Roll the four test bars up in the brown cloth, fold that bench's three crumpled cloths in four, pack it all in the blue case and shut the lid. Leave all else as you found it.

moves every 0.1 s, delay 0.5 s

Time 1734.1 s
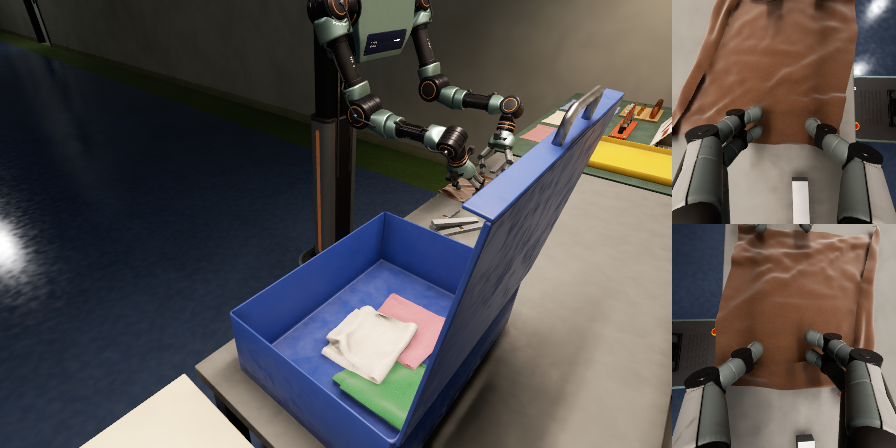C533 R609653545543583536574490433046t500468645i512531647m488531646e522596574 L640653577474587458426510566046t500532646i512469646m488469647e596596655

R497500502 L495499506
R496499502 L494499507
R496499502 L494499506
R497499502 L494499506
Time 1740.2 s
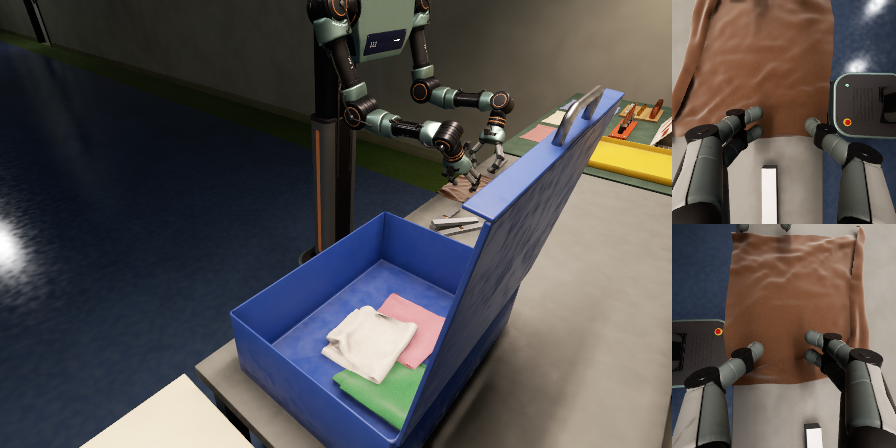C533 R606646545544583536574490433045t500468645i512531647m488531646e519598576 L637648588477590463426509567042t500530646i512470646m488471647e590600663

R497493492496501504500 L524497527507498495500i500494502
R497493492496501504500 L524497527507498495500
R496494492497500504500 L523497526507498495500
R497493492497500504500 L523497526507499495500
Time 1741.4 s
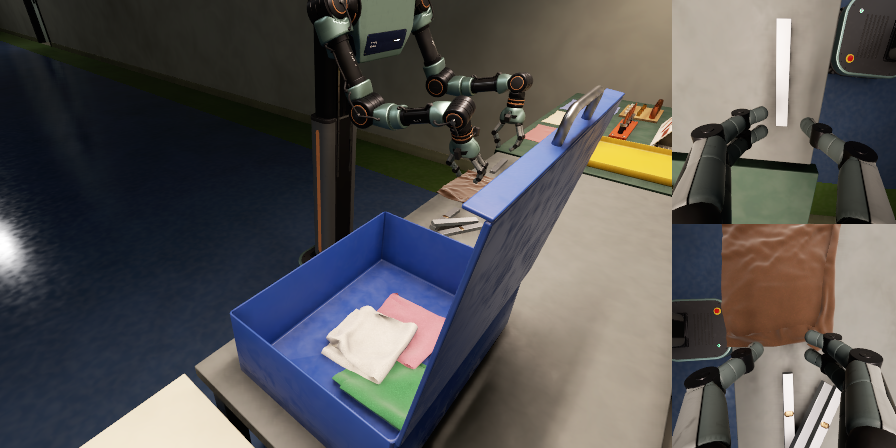C533 R603634534532592523574491433045t500468645i512531647m488531646e524595571 L667642620497600492422503563036t500527646i512474647m488474647e607595675

L498498500
hold
hold
hold
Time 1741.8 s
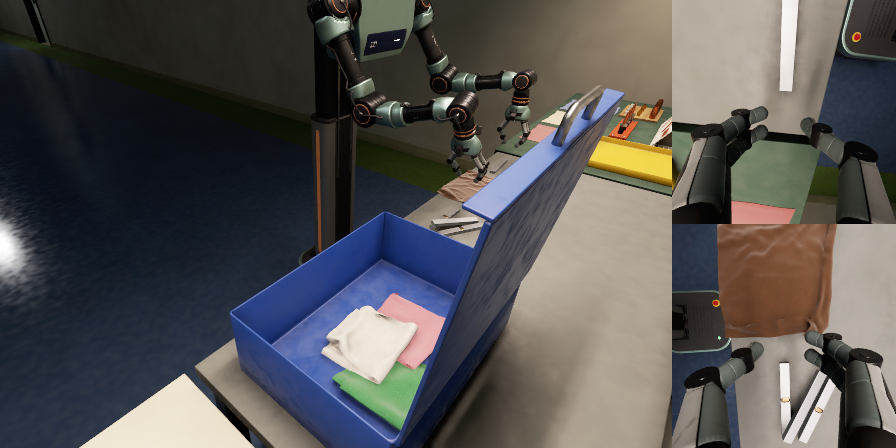C533 R603633532529594520574491433045t500468645i512531647m488531646e526594570 L674642627502600498421503562036t500527646i512474647m488474647e610593677

R500499500
hold
R499499500
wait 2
B501496500
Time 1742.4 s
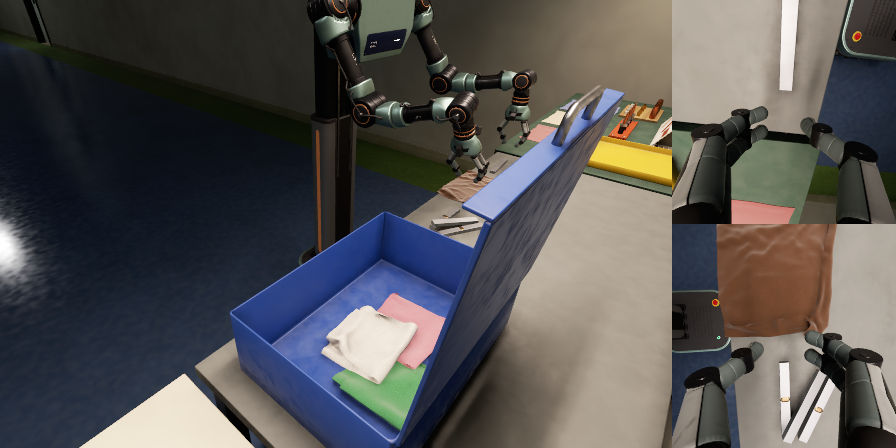C533 R602633532529594520574491433045t500468645i512531647m488531646e526594570 L674642627502600498421503562036t500527646i512474647m488474647e610593677

B502484500
B503467501
B505454502
B506450502
B505455501
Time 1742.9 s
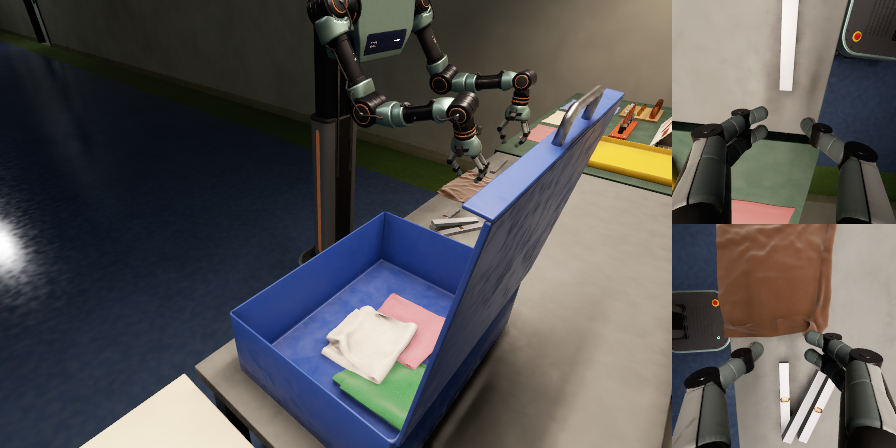C533 R603633531529594520574491433045t500468645i512531647m488531646e526594570 L674642627502600498421503562036t500527646i512474647m488474647e610593677

B503467500
B501484500
hold
hold
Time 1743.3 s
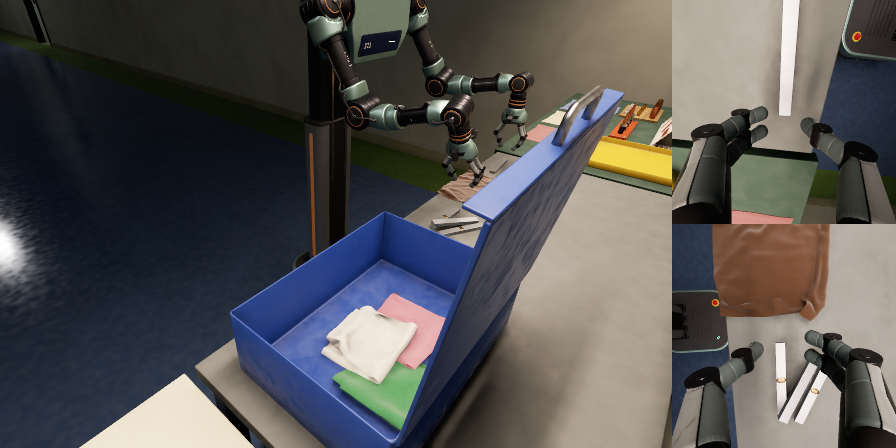C533 R593633518529593520574491434045t500468645i512531647m488531646e516594556 L664642613502600498421503561036t500527646i512474647m488474647e600593664

hold
hold
hold
hold
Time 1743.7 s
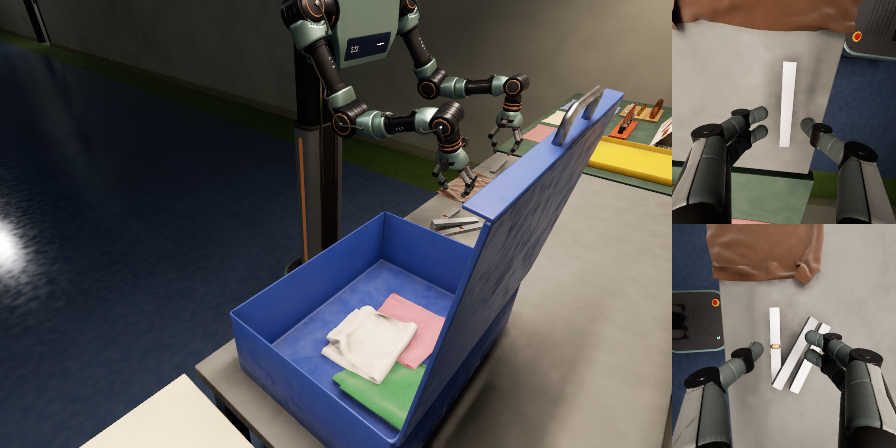C533 R587633510529593521574491434045t500468645i512531647m488531646e511594550 L658641606503600499421503561036t500527646i512474647m488474647e595593657

hold
hold
hold
hold
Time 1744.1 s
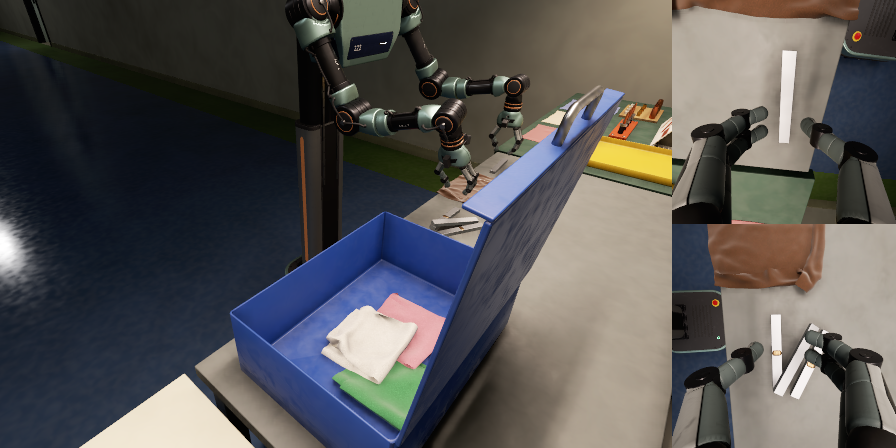C533 R588633511529594520574491434045t500468645i512531647m488531646e511594550 L659642607502600498421503561036t500527646i512474647m488474647e595593657

L498508500
L498518501
L498522502
L499519502
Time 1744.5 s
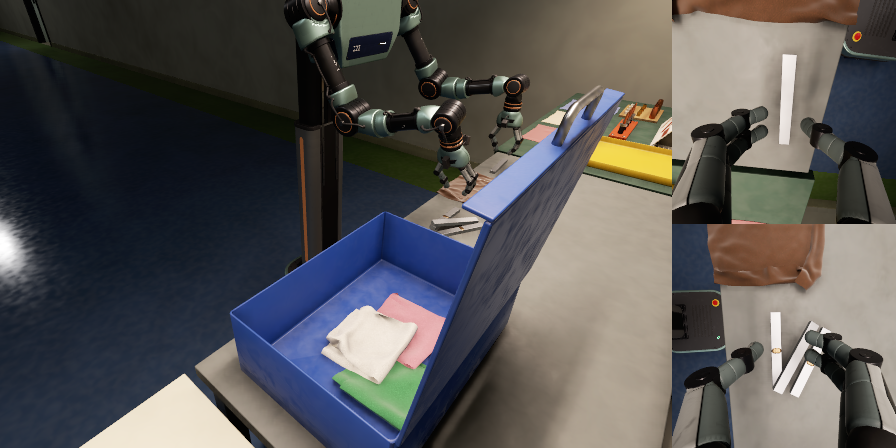C533 R588633511529594520574491434045t500468645i512531647m488531646e511594550 L659642607502600498421503561036t500527646i512474647m488474647e595593657

L499515501500500500500
L498513501
L498510500
L499508500
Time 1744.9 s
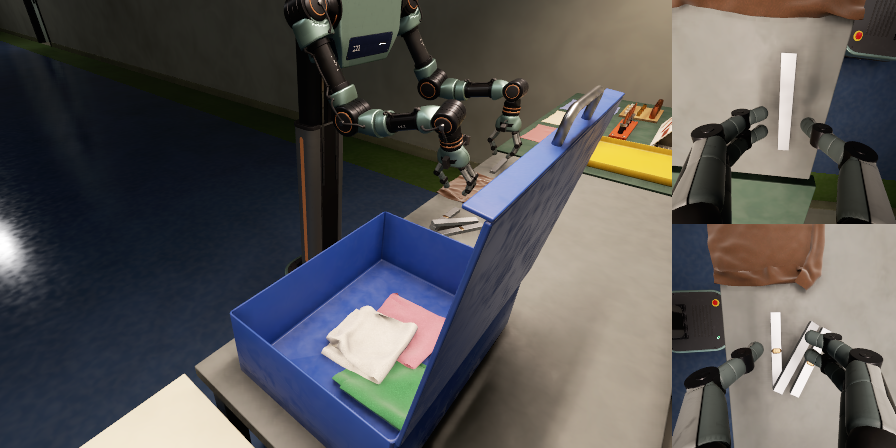C533 R588633511529594520574491434045t500468645i512531647m488531646e511594550 L659648607502600498421503561036t500527646i512474647m488474647e594594657

L499506500
L499505500
hold
hold
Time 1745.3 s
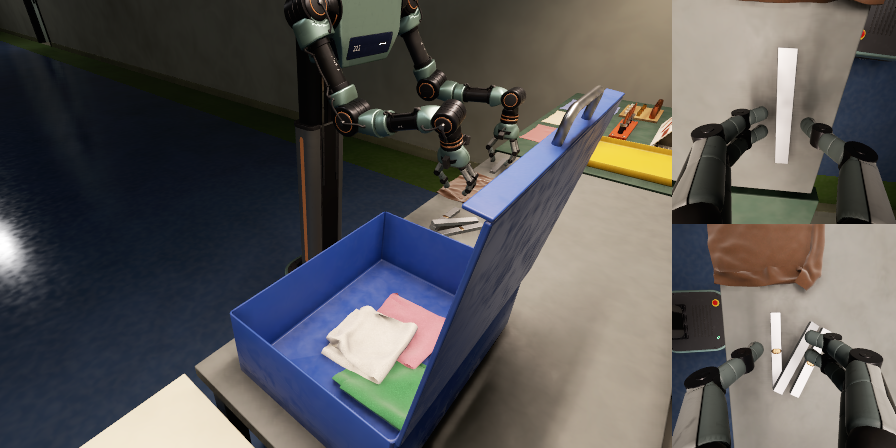C533 R588633511529594520574491434045t500468645i512531647m488531646e511594550 L658654608502600498421502561036t500527646i512474647m488474647e593594656

hold
Lt500495500i500505500m500505500
hold
Lt500495500i500505500m500505500
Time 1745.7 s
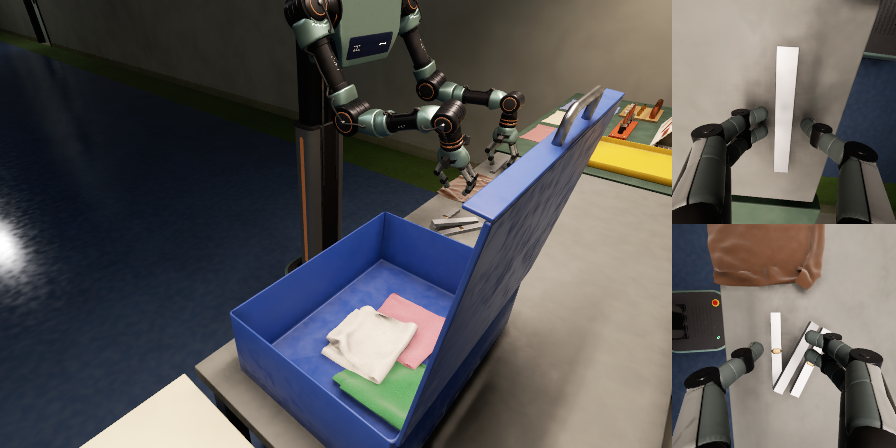C533 R588633511529594520574491434045t500468645i512531647m488531646e511594550 L658657608502600498421502561036t500527646i512474647m488474647e593594655

Lt500495500i500505500m500505500
Lt500495500i500505500m500505500
Lt500495500i500505500m500505500
Lt500495500i500505500m500505500
Lt500495500i500501500m500501500
Lt500491496i500507497m500507497
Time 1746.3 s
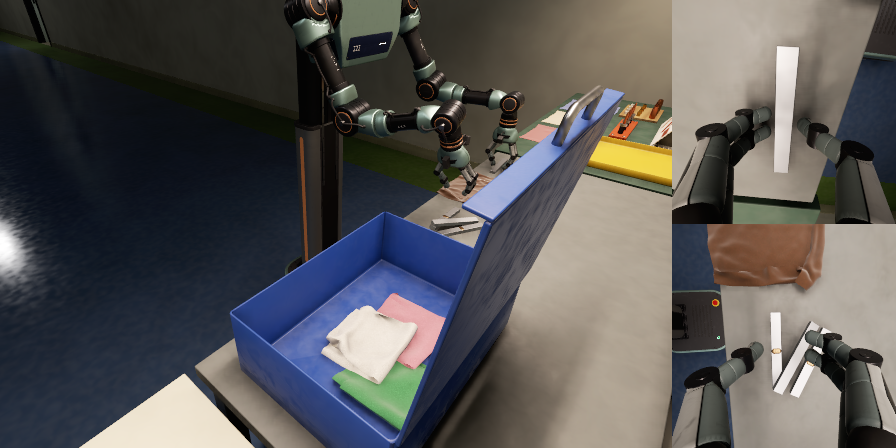C533 R588633511529594520574491434045t500468645i512531647m488531646e511594550 L658657608502600498421502561026t500522646i512479647m488479647e593594655

Lt500482491i500515494m500515494
Lt500475486i500521490m500521490
Li500520491m500520491
Li500521491m500521491
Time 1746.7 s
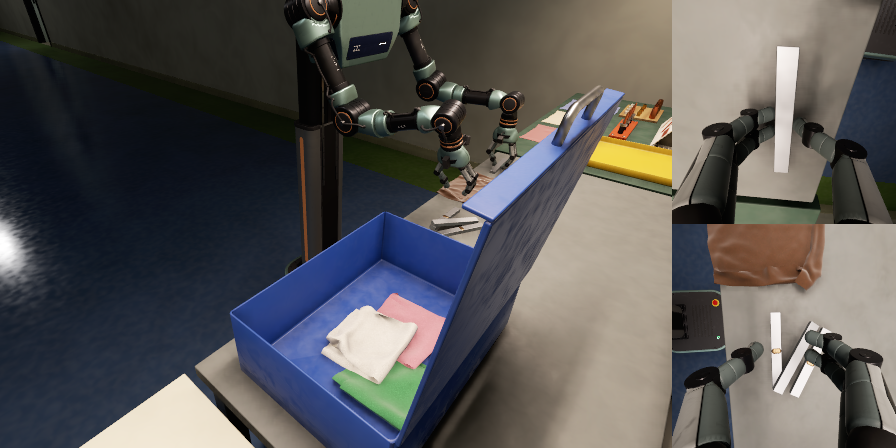C533 R588633511529594520574491434045t500468645i512531647m488531646e511594550 L658657608502600498421502561017t500517646i512483647m488483647e593594655

hold
Lt500476488
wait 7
L499494500
L499490500
L498488499
L497487497
L496484492
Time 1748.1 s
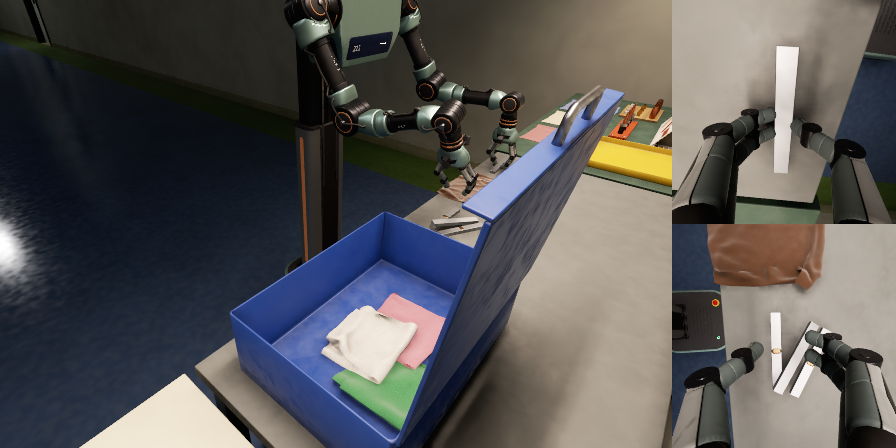C533 R588633511529594520574491434045t500468645i512531647m488531646e511594550 L658657608502600498421502561014t500515645i512484646m488484646e593594655

L495482487
L494481484
L492483482
L490485479
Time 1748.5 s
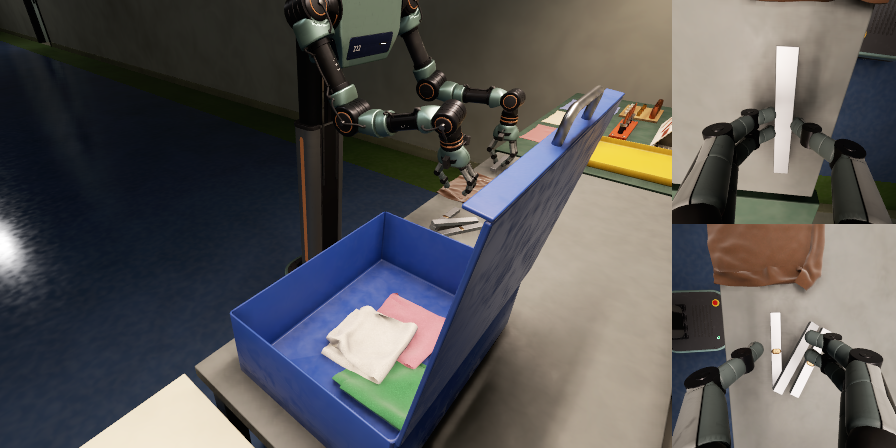C533 R588633511529594520574491434045t500468645i512531647m488531646e511594550 L658653607502600498421502561014t500515645i512484646m488484646e593594656

L489488476500501500500
L487492473500502500500
L486496471500502500500
L485497468500502500500
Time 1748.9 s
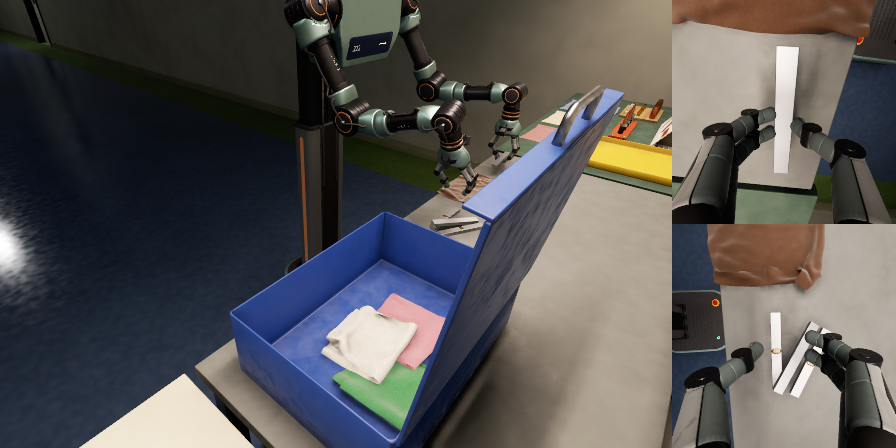C533 R588633511529594520574491434045t500468645i512531647m488531646e511594550 L656647601502600498421503561014t500515645i512484646m488484646e592594651

L485497469500502500500
L485496469500502500500
L485497470500502499500
L485497469500502499500
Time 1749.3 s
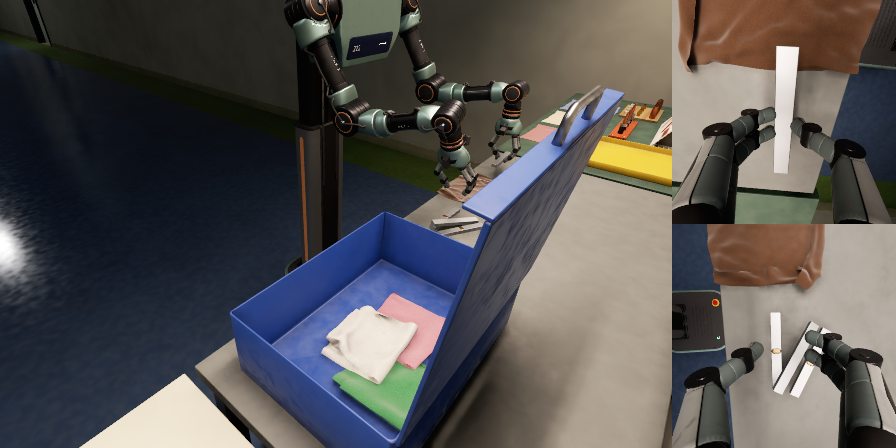C533 R588633511529594520574491434045t500468645i512531647m488531646e511594550 L652644590502600498422502563014t500515645i512484646m488484646e589595641

L485497469500502500500
L485497469499502500500
L486497471499502500500
L487499473500502500500
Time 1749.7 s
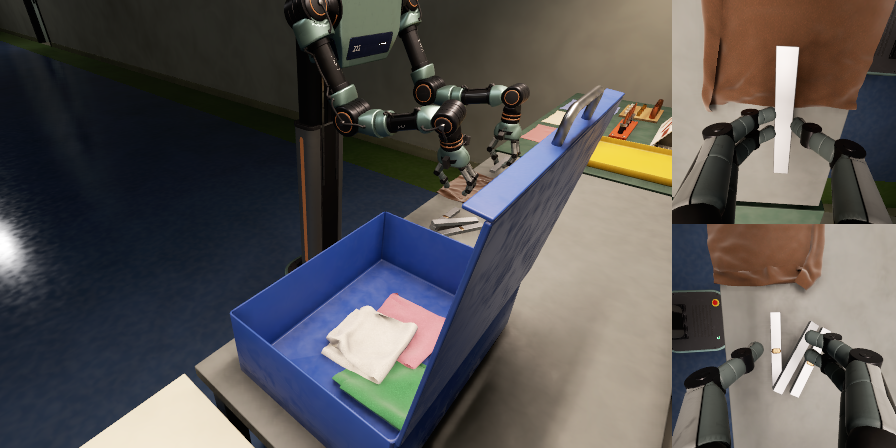C533 R588633511529594520574491434045t500468645i512531647m488531646e511594550 L646643576502600499424502565014t500515645i512484646m488484646e585593630

L488501477
L489503479
L491504482
L492504483
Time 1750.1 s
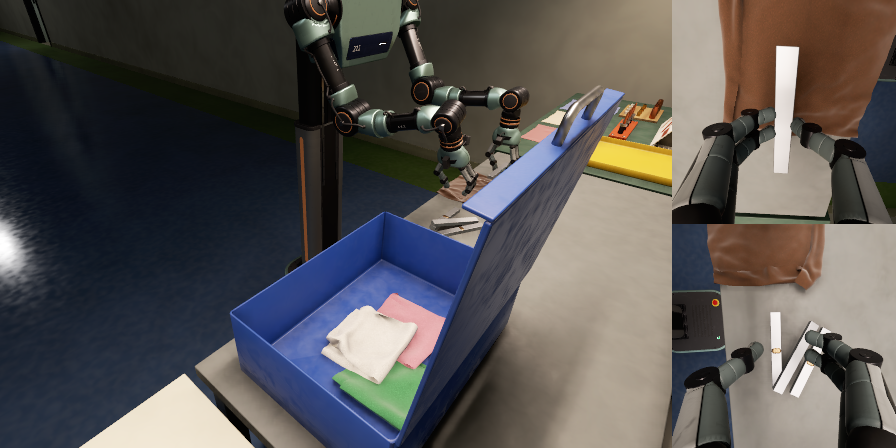C533 R588633511529594520574491434045t500468645i512531647m488531646e511594550 L640643563502600498426503568014t500515645i512484646m488484646e582590620

L492504485
L495502490
hold
hold
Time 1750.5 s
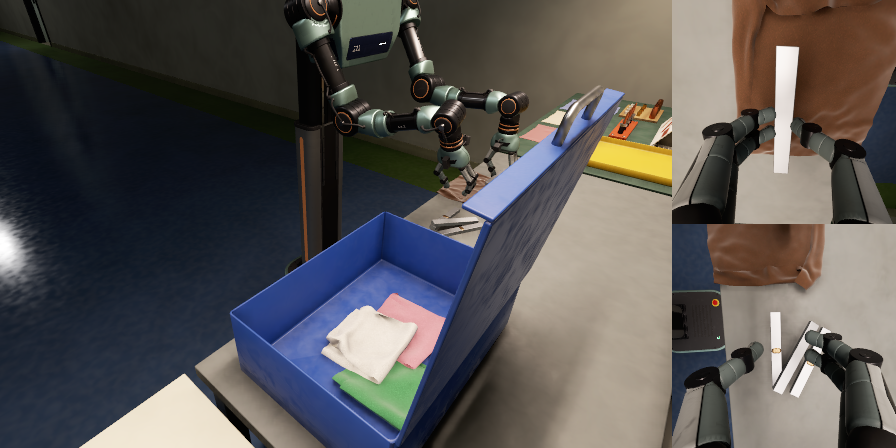C533 R588633511529594520574491434045t500468645i512531647m488531646e511594550 L636645554502600499427502568014t500515645i512484646m488484646e580587613

hold
hold
hold
L499499502
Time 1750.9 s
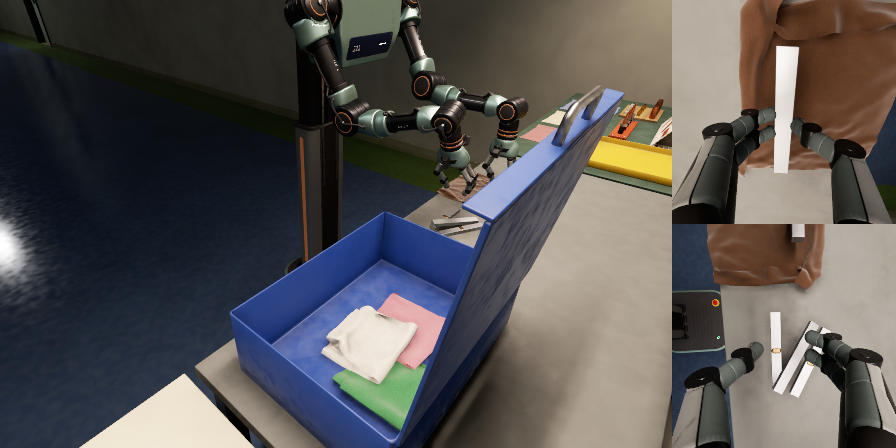C533 R588633511529594520574491434045t500468645i512531647m488531646e511594550 L634647549502600499427502568014t500515645i512484646m488484646e581584610

hold
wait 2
L499504501500501500500
L499511501
L499514501500501500500
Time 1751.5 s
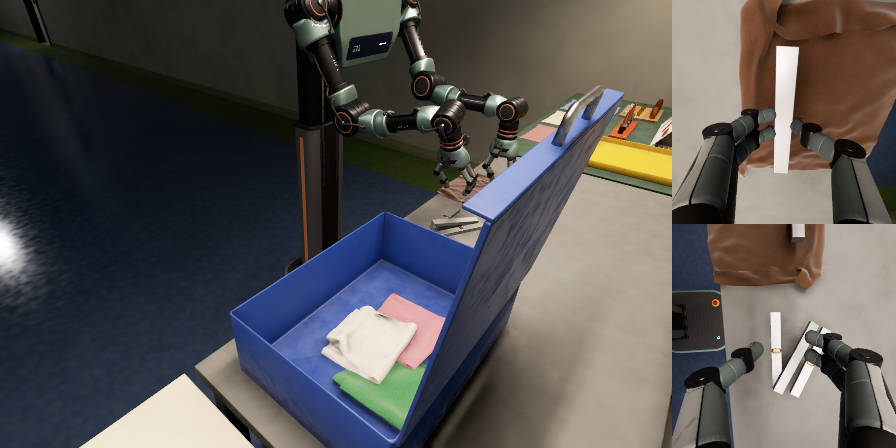C533 R588633511529594520574491434045t500468645i512531647m488531646e511594550 L634647550502600498427502568014t500515645i512484646m488484646e580585611

L499512501
L499509501500501499500
L499506501
L499505501
L499505501
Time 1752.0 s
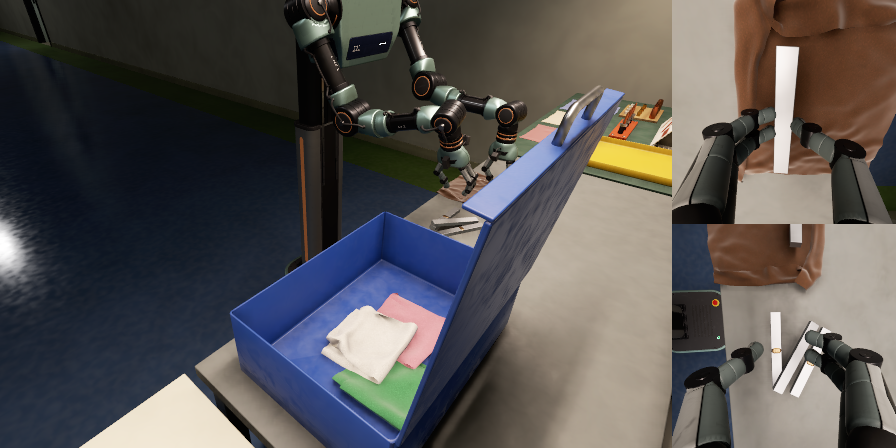C533 R588633511529594520574491434045t500468645i512531647m488531646e511594550 L634651549502600499428502569014t500515645i512484646m488484646e581585611

hold
L499499501499500500500
L499498501
hold
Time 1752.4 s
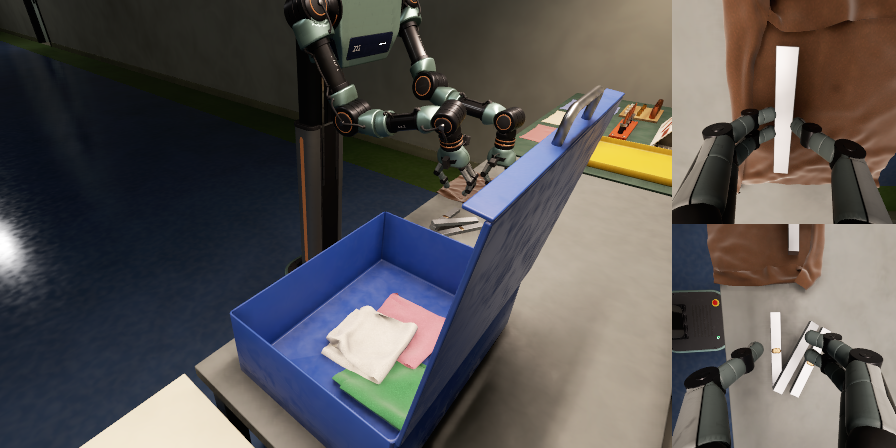C533 R588633511529594520574491434045t500468645i512531647m488531646e511594550 L634655550502600499428503570014t500515645i512484646m488484646e581584611

Lt500482492i500516494m500516494
Lt500494497i500506498m500505498
Lt500501500i500499500m500499500
Lt500502500i500498500m500498500
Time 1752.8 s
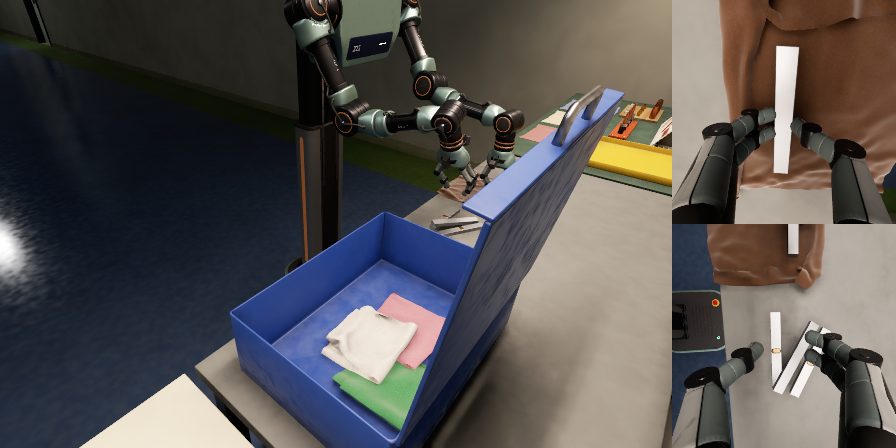C533 R588633511529594520574491434045t500468645i512531647m488531646e511594550 L634656550502600498428503570014t500515645i512484646m488484646e581585611

Lt500502500i500497500m500497500
Lt500503500i500496500m500496500
Lt500508500i500494500m500494500
Lt500507500i500494500
Lm500496500
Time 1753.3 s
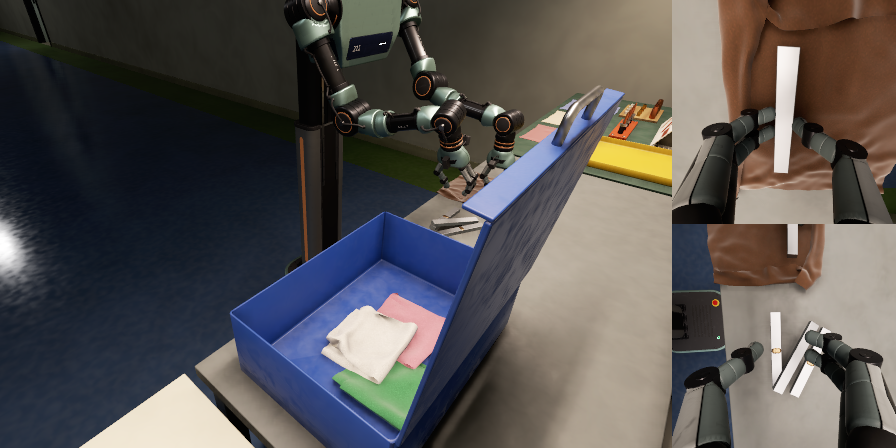C533 R588633511529594520574491434045t500468645i512531647m488531646e511594550 L634656549502600498428503570018t500518645i512482646m488482646e582585611

hold
hold
hold
hold
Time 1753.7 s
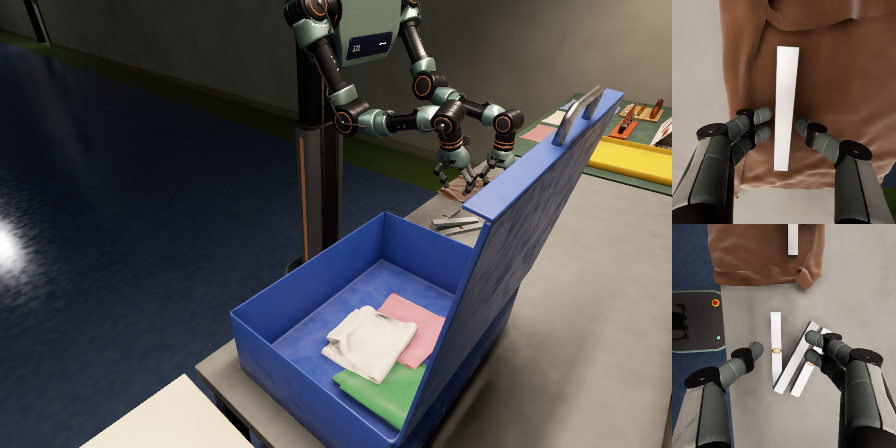C533 R588633511529594520574491434045t500468645i512531647m488531646e511594550 L634656549502600498428503570030t500524645i512477646m488477646e582585611

L499498501
L500497501
L500496501
L500493501
L499490502
L499487502
L500486503499500501500
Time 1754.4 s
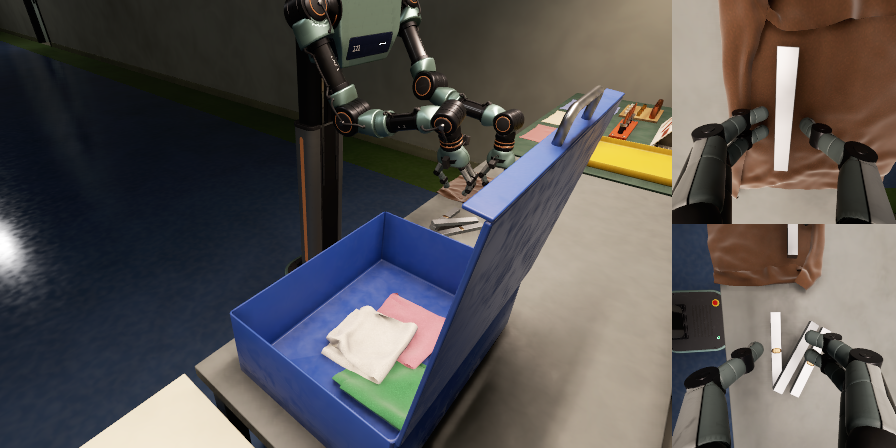C533 R588633511529594520574491434045t500468645i512531647m488531646e511594550 L634656550502600498428503570034t500526645i512475646m488475647e582585611

L502484504498500502500
L505482509495499504500
L508478512492498506500
L509477515490498508500
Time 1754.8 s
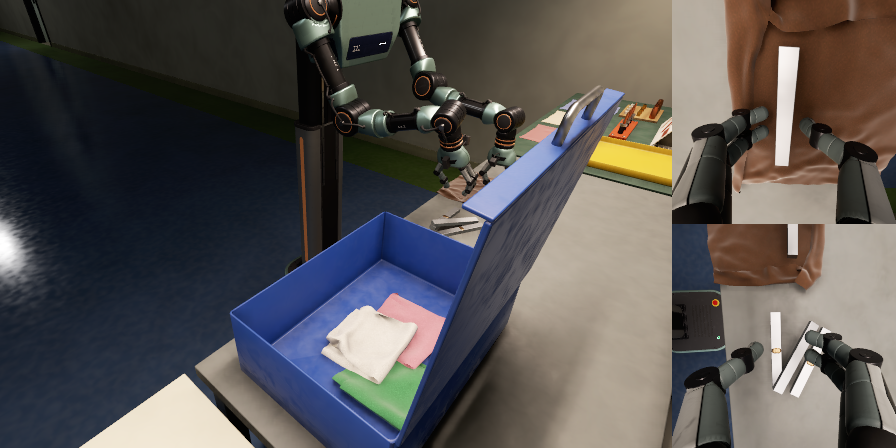C533 R588633511529594520574491434045t500468645i512531647m488531646e511594550 L634653550502600498428503570034t500526645i512475646m488475647e581585611

L508478514490498508500
L505486510493499505500
hold
hold
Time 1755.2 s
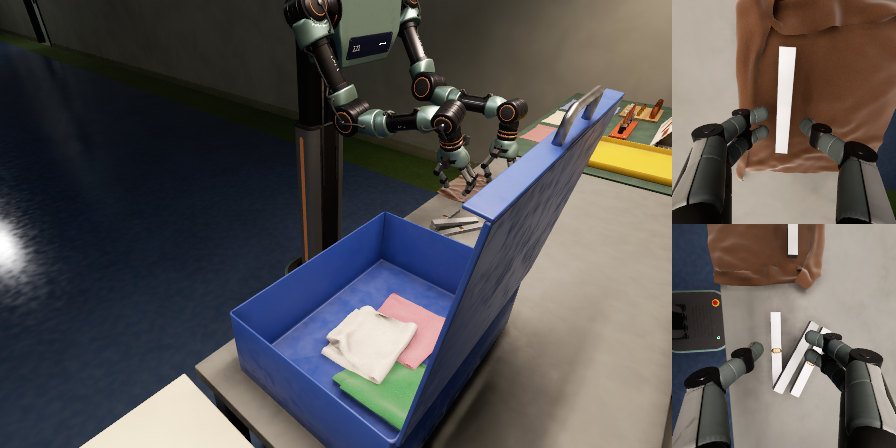C533 R588633511529593520574491434045t500468645i512531647m488531646e511594550 L636646552498600493427504569034t500526645i512475646m488475647e582587615

hold
hold
hold
L497490509498500501500
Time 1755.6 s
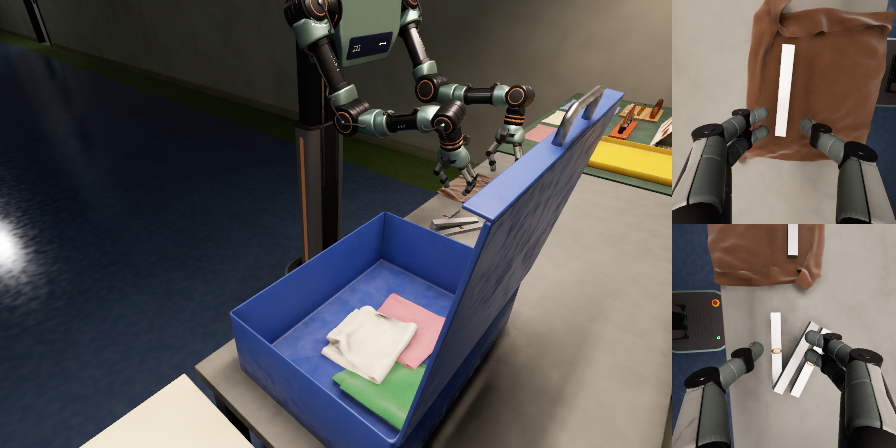C533 R588633511529594520574491434045t500468645i512531647m488531646e511594550 L638639556490598481426505567034t500526645i512475646m488475647e586589622

L495482516495500501500
L494478520493501502500
L494478520493501502500
L494478519494501502500
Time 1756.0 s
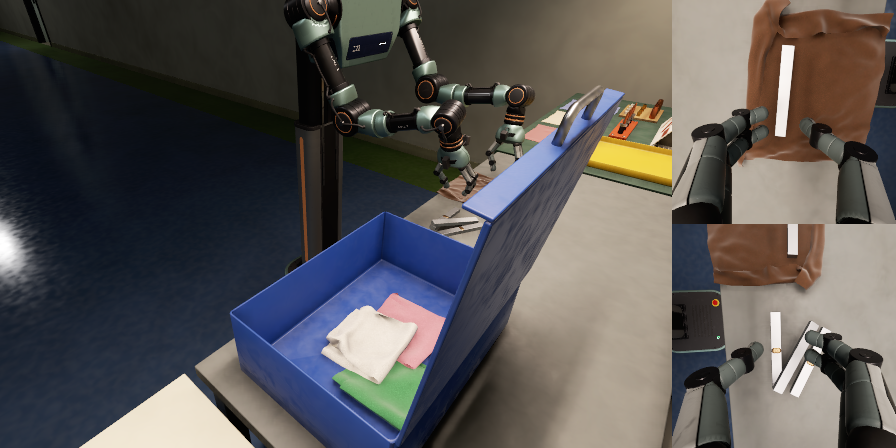C533 R588633511529594520574491434045t500468645i512531647m488531646e511594550 L638639556490598481426505567034t500526645i512475646m488475647e586589621

L494479519494500502500
L494479519494500502500
L494480518494501502500
L496487512496501502500
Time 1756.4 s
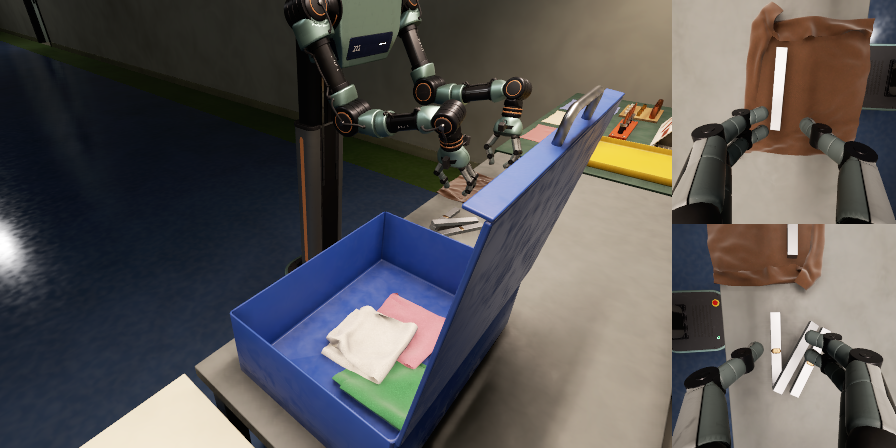C533 R588633511529593520574491434045t500468645i512531647m488531646e511594550 L637633562488596474426509567034t500526645i512475646m488475647e585593630

L498495504
hold
hold
hold
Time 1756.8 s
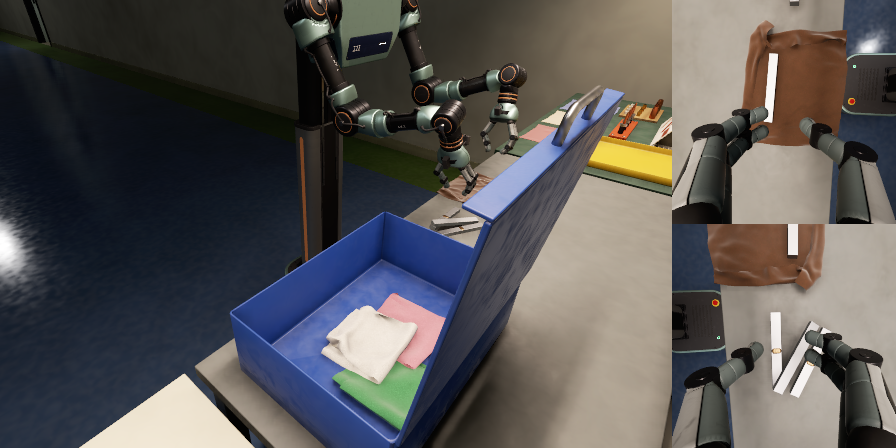C533 R588633511529594520574491434045t500468645i512531647m488531646e511594550 L634624569486593466426513566034t500526645i512475646m488475647e586596641

hold
hold
R498499500
R497499498 B500502501
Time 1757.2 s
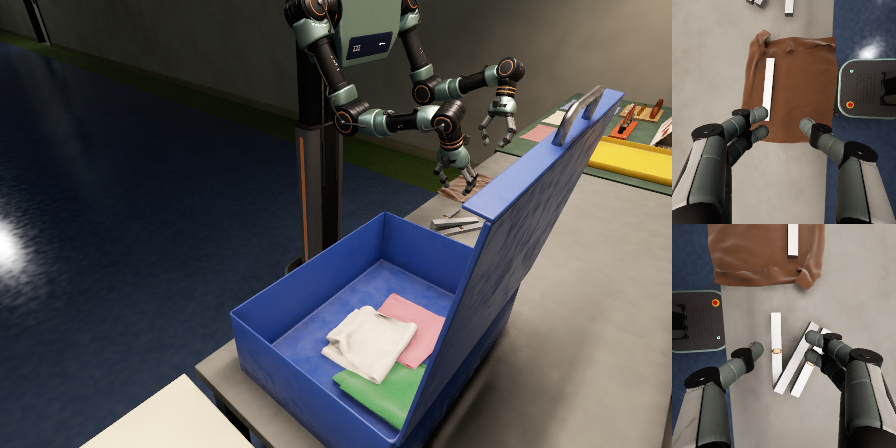C533 R588633511529594520574491434045t500468645i512531647m488531646e511594550 L634622571484592464426514566034t500526645i512475646m488475647e587596642

R495499497 B500503501
R495499497 B501504501
R494499497500501500500 B501505502
R493499495 B501506503
R492499494 B500507503
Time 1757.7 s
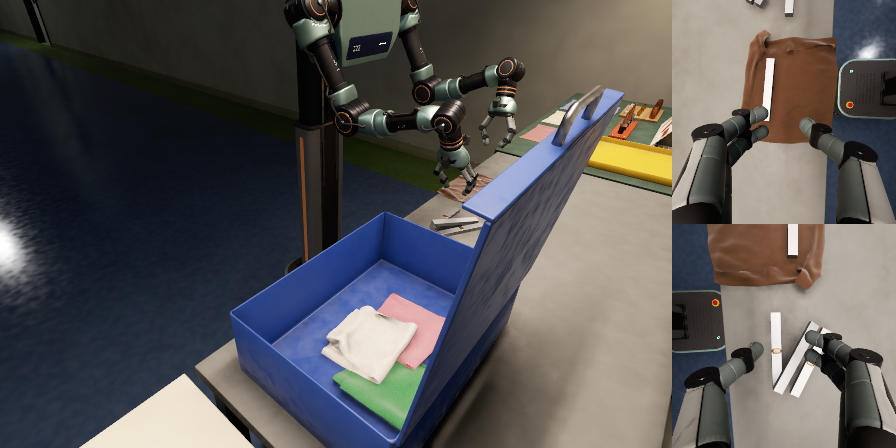C533 R588633511529594520574491434045t500468645i512531647m488531646e511594549 L634622571484592464426514566034t500526645i512475646m488475647e587596642

R491499494 B501508503
R489499493500501500500 B501509503
R489499493 B501509504
R489499491 B501510504
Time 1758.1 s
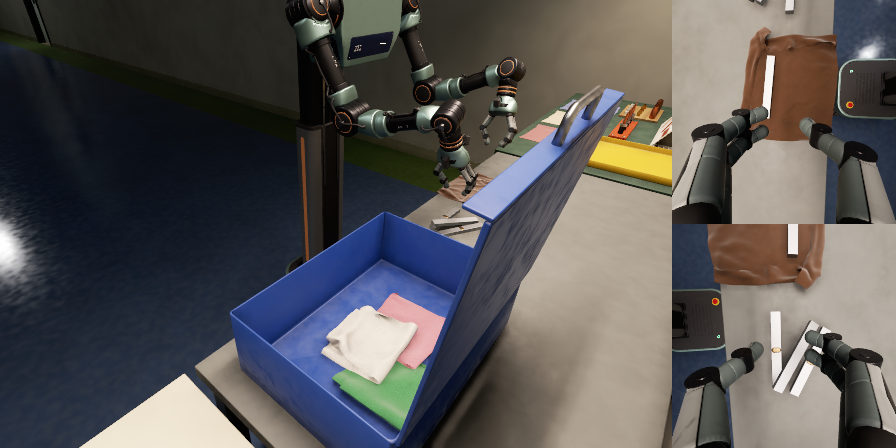C533 R588633511529593520574491434045t500468645i512531647m488531646e511594549 L635622573485592464426514566034t500526645i512475646m488475647e589596644

R488499490 B501511504
R487499490500501500500 B501512505
R486499490 B501513505
R485499489500501500500 B501513505
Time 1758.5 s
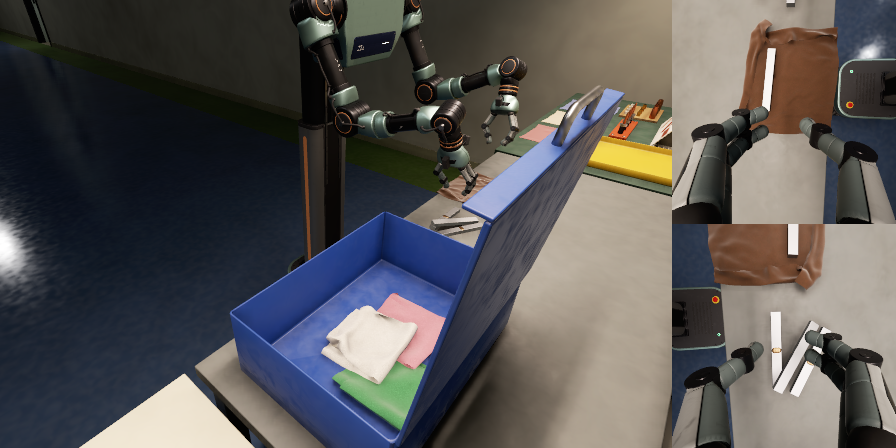C533 R588633511529594520574491433045t500468645i512531647m488531646e511595549 L638622577485592463425514565034t500526645i512475646m488475647e591596648

R484499488500501500500 B502514506
R483499487500502500500 B502515506
R483499487 B502516506
R483499487500501500500 B501516506
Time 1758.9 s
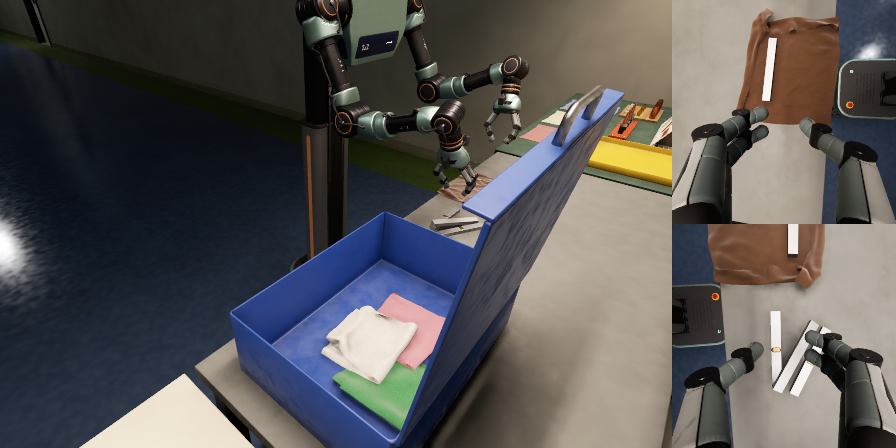C533 R588633511529593520575491434045t500468645i512531647m488531646e511596549 L642622582485592463424514564034t500526645i512475646m488475647e594596652

R482499487500501500500 B501516507
R482499486 B502516507
R481499485500501500500 B502516507
R481500484500502500500 B502517507
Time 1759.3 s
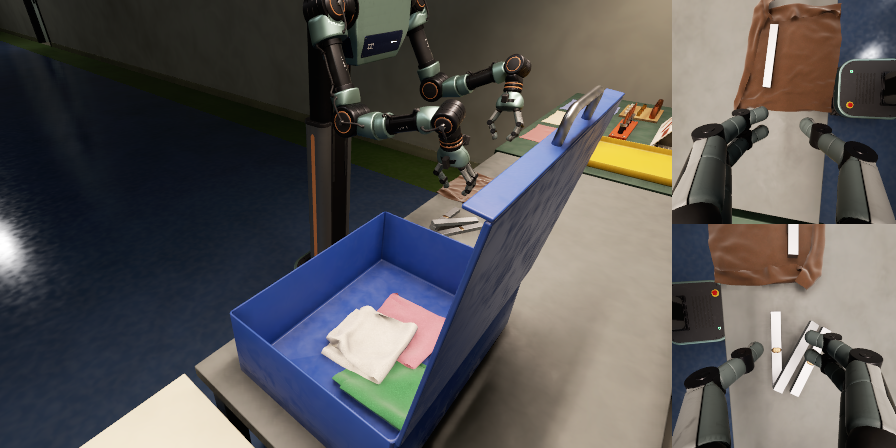C533 R588633511529594520574491434045t500468645i512531647m488531646e511596549 L647622588486592463423514563034t500526645i512475646m488475647e598596658

R482500485 B501517507
R481498486499501500500 B502518507
R480498486499502500500 B502518507
R480499485 B502518507
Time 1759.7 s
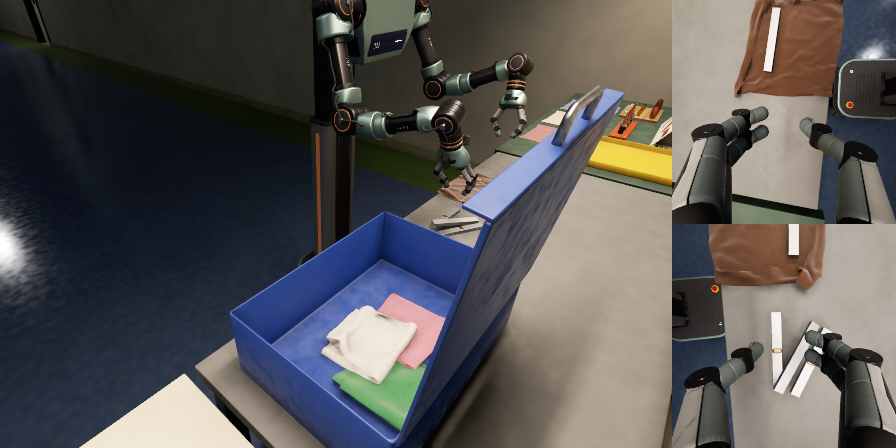C533 R588633511529594521575491434045t500468645i512531647m488531646e510595548 L653622596487592463422514561034t500526645i512475646m488475647e603596664

R481500484 B502518507
R480499484501501500500 B502518507
R481499485500502499500 B502518507
R481499486500502500500 B501517507
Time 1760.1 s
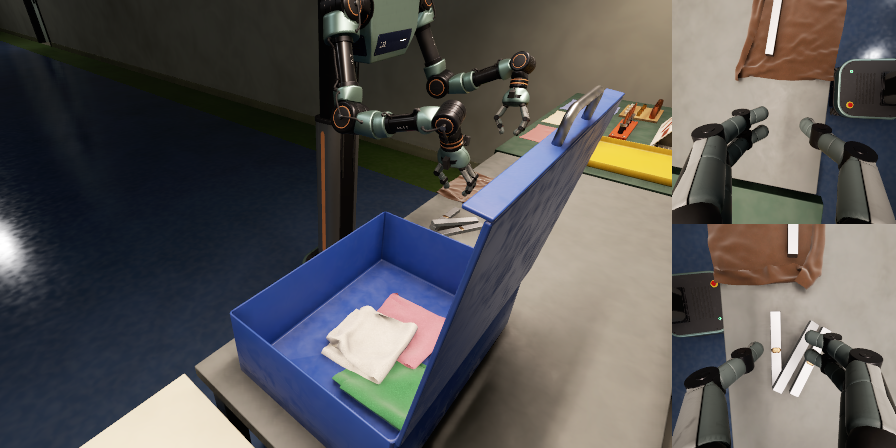C533 R588633511529594520575491434045t500468645i512531647m488531646e510593548 L659622604488592462421514560034t500526645i512475646m488475647e607596671

R481499487500501500500 B501517507
R480499485500501500500 B502517507
R481499486500501500500 B502517507
R483499486500502500500 B502516507
